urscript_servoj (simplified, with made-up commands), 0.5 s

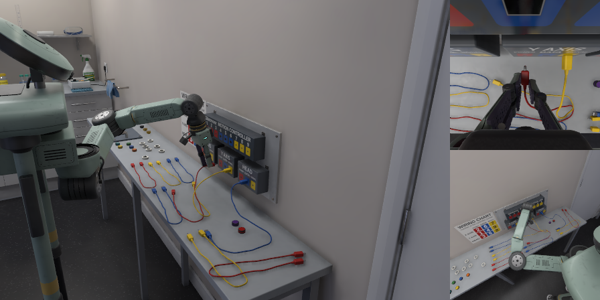R joints -74 102 70 110 82 93 136, 704 133 142, 25 2 -97, 8 -100 0, 14. Torso joints 598. Base. Camera 212 -1123 678, 39 86 -34, 91 -41 1
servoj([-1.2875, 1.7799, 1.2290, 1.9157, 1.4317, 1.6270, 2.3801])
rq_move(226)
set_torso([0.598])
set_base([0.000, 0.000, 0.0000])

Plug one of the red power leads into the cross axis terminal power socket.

servoj([-1.2666, 1.7839, 1.2413, 1.8864, 1.4422, 1.6224, 2.3798])
rq_move(255)
set_base([0.000, 0.000, -0.0001])
